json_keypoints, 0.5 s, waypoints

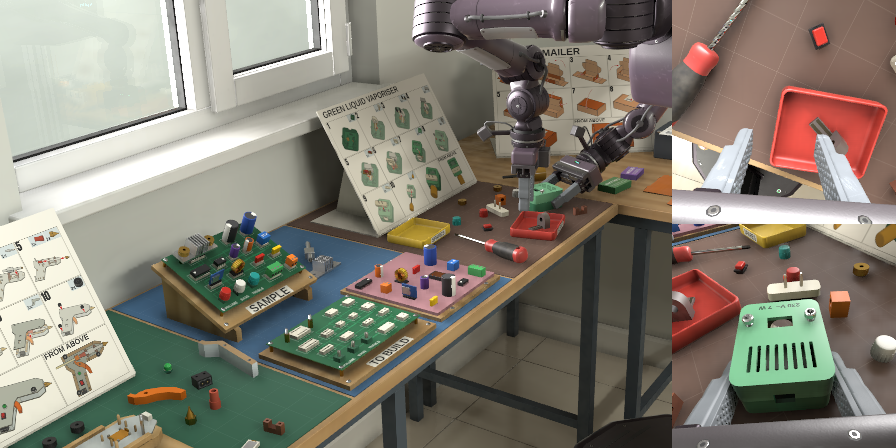R 455 -67 758, 20 87 -45, 97 -23 -1, 66. L 356 120 827, 1 0 -100, 54 -84 0, 50. Base. Camera -827 1508 1478, 75 -56 -36, -62 -78 -6
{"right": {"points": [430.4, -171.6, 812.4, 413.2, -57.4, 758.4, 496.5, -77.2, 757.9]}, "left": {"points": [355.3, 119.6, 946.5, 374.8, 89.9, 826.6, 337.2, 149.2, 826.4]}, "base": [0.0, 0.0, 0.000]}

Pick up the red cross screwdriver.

{"right": {"points": [429.9, -170.8, 812.6, 417.5, -57.8, 758.7, 491.1, -75.3, 758.2]}, "left": {"points": [291.8, 221.5, 935.3, 296.2, 186.4, 815.4, 287.8, 256.1, 815.3]}, "base": [-0.1, 0.1, 0.000]}
